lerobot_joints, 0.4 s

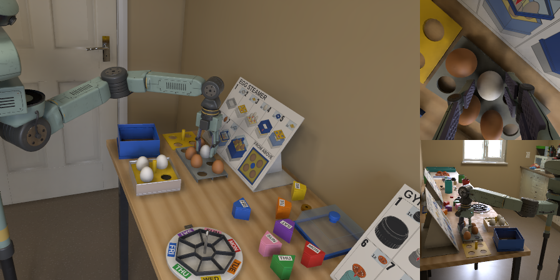R joints -25 102 88 75 79 96 -81, 813 -141 47, 0 0 -100, 50 -87 0, 50. Torso joints 618. Base. Camera 78 -1104 716, 55 70 -46, 82 -57 11
{"j1.pos": -24.6, "j2.pos": 102.0, "j3.pos": 87.6, "j4.pos": 74.6, "j5.pos": 78.9, "j6.pos": 95.5, "j7.pos": -81.0, "grip.pos": 41, "t1.pos": 618.0, "forward.pos": 0.0, "left.pos": 0.0, "turn_left.pos": 0.0}

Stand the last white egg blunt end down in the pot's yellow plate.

{"j1.pos": -24.6, "j2.pos": 102.0, "j3.pos": 87.6, "j4.pos": 74.6, "j5.pos": 78.9, "j6.pos": 95.5, "j7.pos": -81.0, "grip.pos": 34, "t1.pos": 618.0, "forward.pos": 0.0, "left.pos": 0.0, "turn_left.pos": 0.0}
